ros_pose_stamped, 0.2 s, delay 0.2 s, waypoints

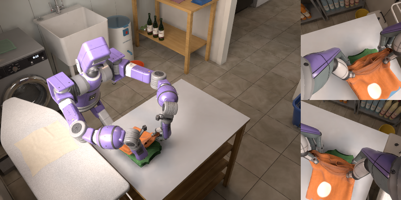R 585 -68 923, -66 29 -69, 73 3 -69, 3, tips 14 34 126, 22 51 126, 1 52 126, -11 43 119. L 580 51 923, -64 -33 -69, -73 -3 69, 1, tips 13 -35 125, 21 -49 125, 5 -52 127, -12 -43 120. Base. Camera 1317 -618 2102, -56 49 -67, 69 73 -3
right_pose: {position: {x: 0.5851, y: -0.0683, z: 0.9234}, orientation: {x: -0.678, y: -0.622, z: 0.161, w: 0.359}}
right_gripper: {position: 0.0026}
right_thumb: {thumb_x: 0.0141, thumb_y: 0.0338, thumb_z: 0.1257}
right_index: {index_x: 0.0217, index_y: 0.0510, index_z: 0.1259}
right_middle: {middle_x: 0.0011, middle_y: 0.0519, middle_z: 0.1259}
right_ring: {ring_x: -0.0112, ring_y: 0.0432, ring_z: 0.1191}
left_pose: {position: {x: 0.5797, y: 0.0514, z: 0.9227}, orientation: {x: 0.701, y: -0.595, z: -0.148, w: 0.363}}
left_gripper: {position: 0.0006}
left_thumb: {thumb_x: 0.0127, thumb_y: -0.0348, thumb_z: 0.1251}
left_index: {index_x: 0.0212, index_y: -0.0489, index_z: 0.1252}
left_middle: {middle_x: 0.0053, middle_y: -0.0520, middle_z: 0.1266}
left_ring: {ring_x: -0.0117, ring_y: -0.0432, ring_z: 0.1197}
base: {forward: 0.0000, left: 0.0000, turn_left: 0.000}

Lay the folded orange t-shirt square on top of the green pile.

right_pose: {position: {x: 0.5908, y: -0.0682, z: 0.9094}, orientation: {x: -0.678, y: -0.622, z: 0.161, w: 0.358}}
right_gripper: {position: 0.0000}
right_thumb: {thumb_x: 0.0201, thumb_y: 0.0755, thumb_z: 0.1055}
right_index: {index_x: 0.0187, index_y: 0.0283, index_z: 0.1145}
right_middle: {middle_x: 0.0050, middle_y: 0.0397, middle_z: 0.1194}
right_ring: {ring_x: -0.0120, ring_y: 0.0436, ring_z: 0.1188}
left_pose: {position: {x: 0.5854, y: 0.0516, z: 0.9087}, orientation: {x: 0.702, y: -0.595, z: -0.148, w: 0.363}}
left_gripper: {position: 0.0000}
left_thumb: {thumb_x: 0.0194, thumb_y: -0.0738, thumb_z: 0.1055}
left_index: {index_x: 0.0185, index_y: -0.0284, index_z: 0.1147}
left_middle: {middle_x: 0.0046, middle_y: -0.0389, middle_z: 0.1195}
left_ring: {ring_x: -0.0115, ring_y: -0.0421, ring_z: 0.1191}
base: {forward: -0.0005, left: 0.0000, turn_left: 0.000}
